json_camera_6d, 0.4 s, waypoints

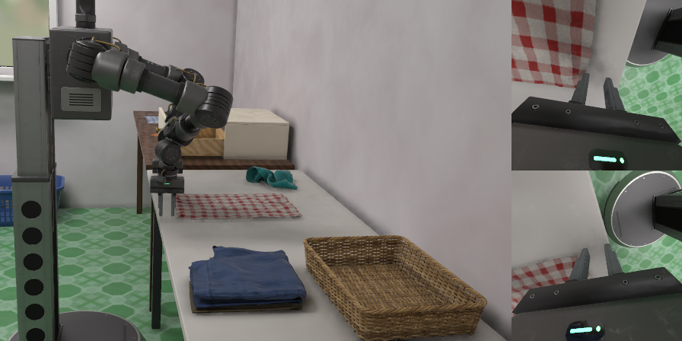R -300 140 1977, -6 97 24, -99 -2 -14, 28. L -335 77 2222, -5 97 24, -99 -2 -15, 28. Base. Camera 666, 6 -97 -24
{"right": {"position": [-0.300, 0.140, 1.977], "rotation": [0.135, 0.248, -0.959, -0.989, -0.021, -0.145], "gripper": 0.028}, "left": {"position": [-0.335, 0.077, 2.222], "rotation": [0.140, 0.250, -0.958, -0.989, -0.017, -0.149], "gripper": 0.028}, "base": [0.000, 0.000, 0.000]}

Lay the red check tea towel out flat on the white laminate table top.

{"right": {"position": [-0.275, 0.066, 1.962], "rotation": [0.135, 0.243, -0.961, -0.989, -0.030, -0.147], "gripper": 0.038}, "left": {"position": [-0.311, 0.002, 2.207], "rotation": [0.139, 0.249, -0.958, -0.988, -0.025, -0.150], "gripper": 0.038}, "base": [0.000, 0.000, 0.000]}
